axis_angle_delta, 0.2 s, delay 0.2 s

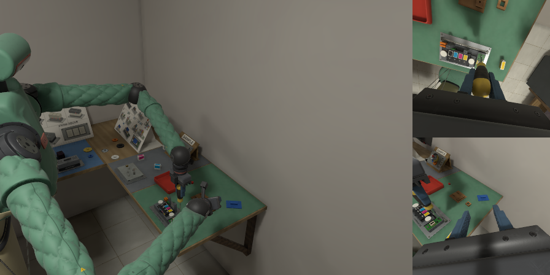R 774 -294 258, 62 63 -47, 79 -50 35, 52. L 687 -117 193, 0 0 -100, 28 -96 0, 29. Base. Camera 285 -1253 1177, 37 79 -49, 92 -40 4

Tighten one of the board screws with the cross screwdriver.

right position: 0.0 0.0 0.0
left position: -0.1 -0.1 -0.4; rotation: 0.00 0.00 -1.00 41.4; gripper: 0.0
base: 0.0 0.0 0.0
